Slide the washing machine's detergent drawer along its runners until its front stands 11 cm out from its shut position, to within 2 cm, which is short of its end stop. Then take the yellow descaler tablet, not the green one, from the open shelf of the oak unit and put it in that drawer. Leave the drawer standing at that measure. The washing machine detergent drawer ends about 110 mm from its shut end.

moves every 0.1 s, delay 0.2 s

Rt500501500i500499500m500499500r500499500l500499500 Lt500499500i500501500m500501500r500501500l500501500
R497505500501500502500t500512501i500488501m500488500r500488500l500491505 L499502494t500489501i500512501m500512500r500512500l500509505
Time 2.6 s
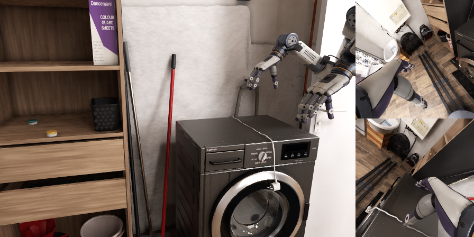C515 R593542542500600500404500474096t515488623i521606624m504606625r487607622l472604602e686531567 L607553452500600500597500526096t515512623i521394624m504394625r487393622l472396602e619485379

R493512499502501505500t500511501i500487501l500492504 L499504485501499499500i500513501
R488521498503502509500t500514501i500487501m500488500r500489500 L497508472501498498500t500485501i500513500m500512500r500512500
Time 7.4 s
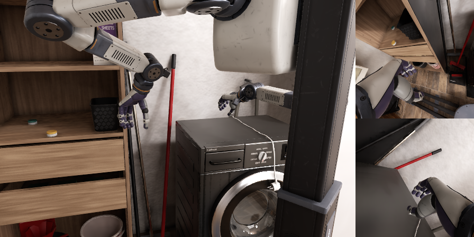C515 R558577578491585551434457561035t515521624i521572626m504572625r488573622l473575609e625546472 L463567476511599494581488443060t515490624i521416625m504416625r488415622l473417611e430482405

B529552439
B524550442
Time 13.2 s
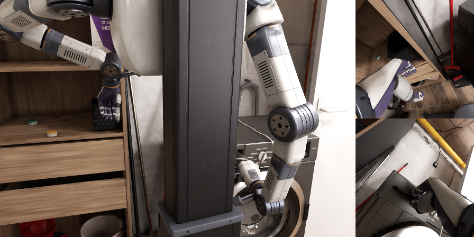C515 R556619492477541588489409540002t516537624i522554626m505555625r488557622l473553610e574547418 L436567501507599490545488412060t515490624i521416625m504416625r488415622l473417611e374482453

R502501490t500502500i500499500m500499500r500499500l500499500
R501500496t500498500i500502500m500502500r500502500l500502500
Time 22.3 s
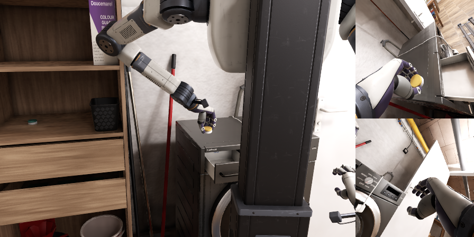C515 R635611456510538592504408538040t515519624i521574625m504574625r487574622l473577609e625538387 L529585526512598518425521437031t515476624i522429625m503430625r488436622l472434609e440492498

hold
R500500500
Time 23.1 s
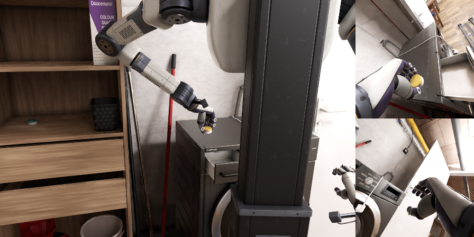C515 R635611456511538592504408538040t515519624i521574625m504574625r487574622l473577609e625538388 L530585526512598518425521437031t515476624i523429625m503430625r488436622l472434609e440493497

L534508469496518502500
L539508467496520502500
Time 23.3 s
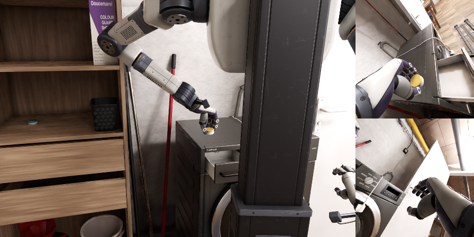C515 R635611456511538592504408538040t515519624i521574625m504574625r487574622l473577609e625538388 L533586523512598516422519441031t515476624i523429625m503430625r488436622l472434609e441494499

L538511467495520503500
L534515471496517503500
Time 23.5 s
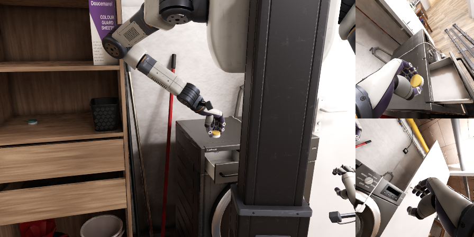C515 R635611456511538592504408538040t515519624i521574625m504574625r487574622l473577609e625538388 L540588516512598512415517450031t515476624i523429625m503430625r488436622l472434609e446495502

L527522476497514502500e538510518
L516530484498509501500e526519506
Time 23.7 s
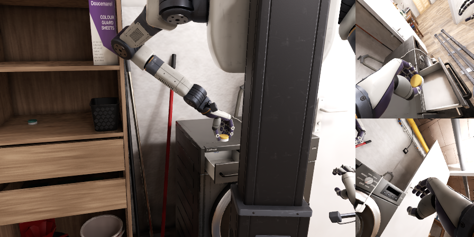C515 R635611456511538592504408538040t515519624i521574625m504574625r487574622l473577609e625538388 L547590510512599507409514462031t515476624i523429625m503430625r488436622l472434609e453496508

L507535493
L501538498
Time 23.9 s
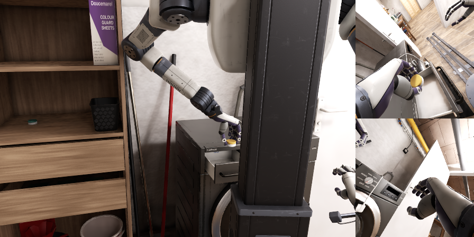C515 R636611456511538592504408538040t515519624i521574625m504574625r487574622l473577609e625538388 L553594504511599504405511471031t515476624i523429625m503430625r488436622l472434609e461498511

L499538500500500500500
L499538500
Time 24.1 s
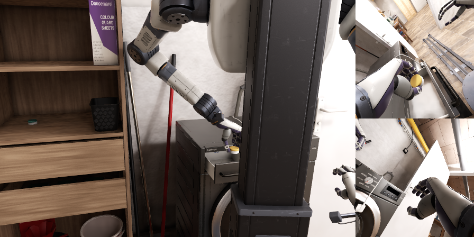C515 R636611456511538592504408538040t515519624i521574625m504574625r487574622l473577609e625538388 L555601503510599503404510475031t515476624i523429625m503430625r488436622l472434609e465503511

L500536500
L500529500
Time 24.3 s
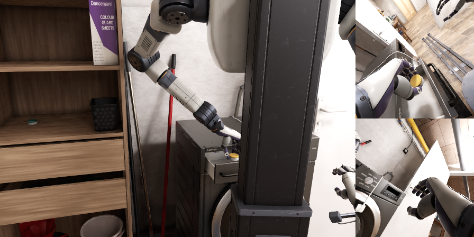C515 R635611456511538592504408538040t515519624i521574625m504574625r487574622l473577609e625538388 L555609503510599503404510475031t515476624i523429625m503430625r488436622l472434609e465509508

L500521500
L500516500i497522493m502512495
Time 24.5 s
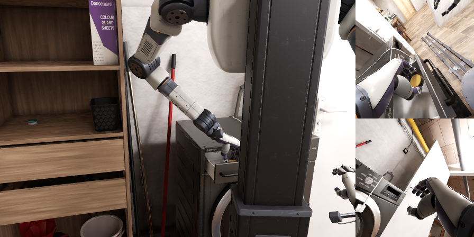C515 R635611456511538592504408538040t515519624i521574625m504574625r487574622l473577609e625538388 L555616503510599503404510475031t515476624i523429625m503430625r488436622l472434609e466515505

L500514500t503475493i498516496m501509497
L500509500t501491498i499506499m500503499
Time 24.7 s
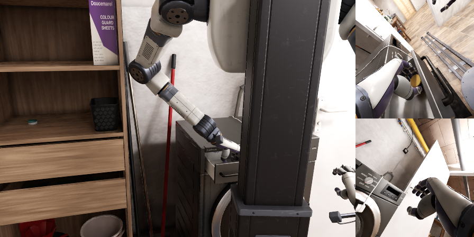C515 R635611456511538592504408538040t515519624i521574625m504574625r487574622l473577609e625538388 L555621503510599503404510475031t515476624i523429625m503430625r488436622l472434609e467519502

L500505500t500501500i501499500m500499500r500499500l500499500
L500501500t500503500i501497500m500497500r500496500l500496500
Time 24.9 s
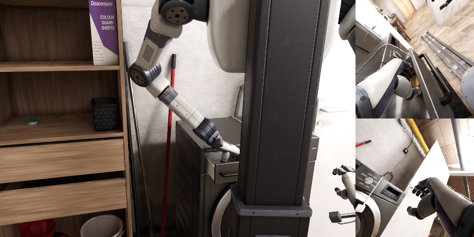C515 R635611456511538592504408538040t515519624i521574625m504574625r487574622l473577609e625538388 L555624502510599503404510475031t516476624i521429625m503430625r488436622l472434609e467522500

Lt500504500i501495500m500495500r500494500l500494500
Lt500508500i500493500m500493500r500490500l500488500
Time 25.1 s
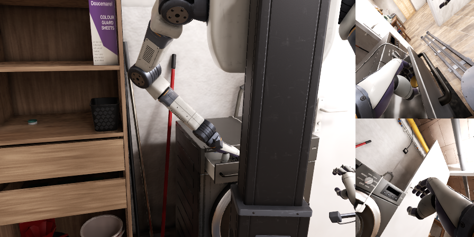C515 R635611456511538592504408538040t515519624i521574625m504574625r487574622l473577609e625538388 L555625503510599503404510475033t515477624i522428626m503430625r488435622l472434609e467522500

Li499495500m501494500r500491500
Lt499508500i498500500m501499500
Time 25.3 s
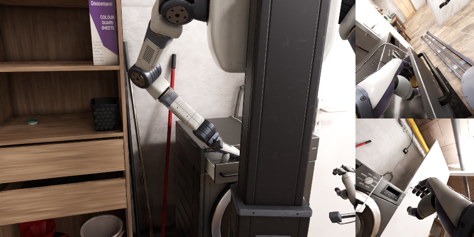C515 R635611456511538592504408538040t515519624i521574625m504574625r487574622l473577609e626538388 L555625503510599503404510475037t515478624i523426626m503427625r488432622l472431609e467522500

L499496500
L499486500e499487510
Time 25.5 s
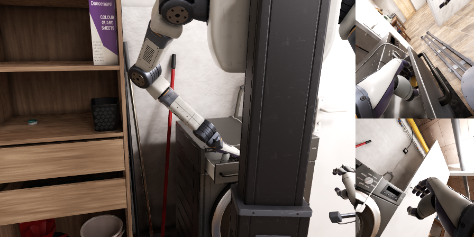C515 R635611456511538592504408538040t515519624i521574625m504574625r487574622l473577609e626538388 L555625503510599503404510475045t515481624i522421626m503422625r488425622l472423609e467522500

L500474501t500500501
L500465501t500497501
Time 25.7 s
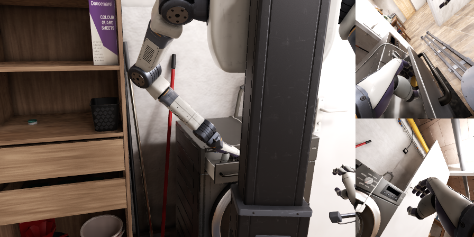C515 R635611456511538592504408538040t515519624i521574625m504574625r487574622l473577609e625538388 L555624502510599503404510475047t515485624i521423626m504423625r488423622l472421609e467522500

L500461500
L499458500t500497500
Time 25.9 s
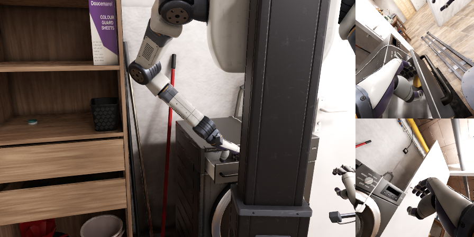C515 R635611456511538592504408538040t515519624i521574625m504574625r487574622l473577609e625538388 L555619503510599503404511475048t515486624i521423626m504424625r488423622l472421609e467518503

L500456498499500500500t500511500i500488500m500488500r500488500l500488500
L501456495t500512500i500487500m500487500r500487500l501488500e499464517
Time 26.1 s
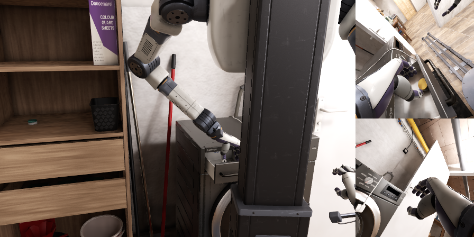C515 R635611456511538592504408538040t515519624i521574625m504574625r487574622l473577609e625538388 L555612503510599503404511475046t515484625i521423626m504424625r488423622l472421609e465512506

L502456492
L503457489l501498499e496472509
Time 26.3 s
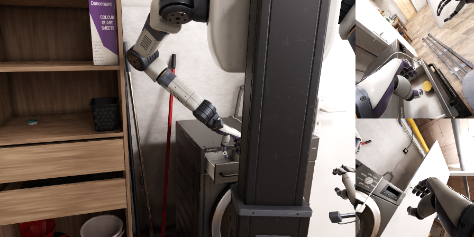C515 R635611456511538592504408538040t515519624i521574625m504574625r487574622l473577609e625538388 L555603502510599503404511474049t515485625i521421626m504421625r488421622l472417610e464505510

L503463487e495479505
L503471489e497484504
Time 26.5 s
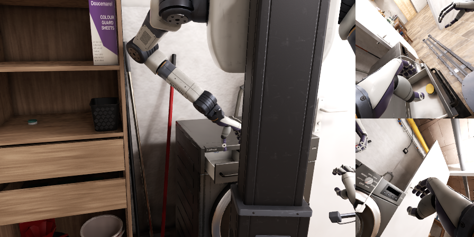C515 R635611456511538592504408538040t515519624i521574625m504574625r487574622l473577609e625538388 L555594501510599503404511474068t515494625i521411626m504412625r488411622l473410609e464498513

L502482493e500490503
Ll500501501
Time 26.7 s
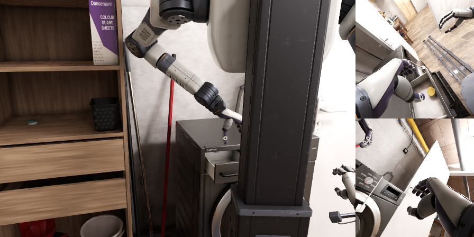C515 R636611456511538592504408538040t515519624i521574625m504574625r487574622l473577609e625538388 L556586498510599502404511474070t515495625i521411626m504411625r488410622l473409608e462494514

hold
L500500500l500500501
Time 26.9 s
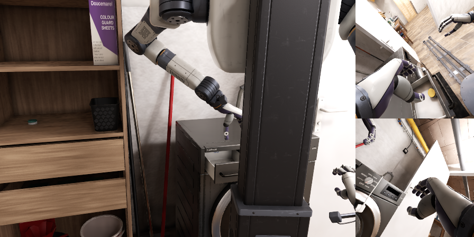C515 R635611456511538592504408538040t515519624i521574625m504574625r487574622l473577609e625538388 L556582497510599503404511474070t515496625i521411626m504411625r488410622l473409608e462491514

Ll500499500
hold
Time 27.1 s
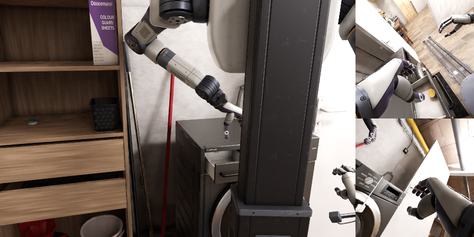C515 R635611456511538592504408538040t515519624i521574625m504574625r487574622l473577609e625538387 L556581497510599502404510474070t515496625i521411626m504411625r488410622l473409609e462491514

hold
hold
